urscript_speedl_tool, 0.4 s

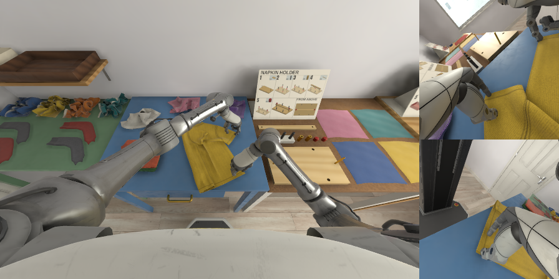R 145 654 272, 0 100 0, -92 0 -38, 19, tips 15 26 134, 16 75 135, 7 47 80, -11 44 72. L 131 653 520, 0 100 -1, -97 0 22, 19, tips 14 -26 134, 16 -75 136, 7 -47 80, -11 -43 71. Base. Head 0 54. Camera 1450, 0 81 58, 100 0 0

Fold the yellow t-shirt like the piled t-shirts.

speedl(in_tool([-0.002, -0.009, 0.002, 0.00, 0.00, 0.00]), a=5) # right
rq_move(255) # right
set_thumb([0.003, 0.043, -0.010]) # right
set_index([0.006, -0.040, -0.011]) # right
set_middle([0.000, 0.000, -0.009]) # right
set_ring([0.000, 0.000, -0.008]) # right
speedl(in_tool([0.000, -0.009, 0.001, 0.00, 0.00, 0.00]), a=5) # left
rq_move(255) # left
set_thumb([0.003, -0.043, -0.011]) # left
set_index([0.004, 0.041, -0.011]) # left
set_middle([0.000, 0.000, -0.009]) # left
set_ring([0.000, 0.000, -0.007]) # left
set_base([0.000, 0.000, 0.000])
set_head([0.00, 0.00])
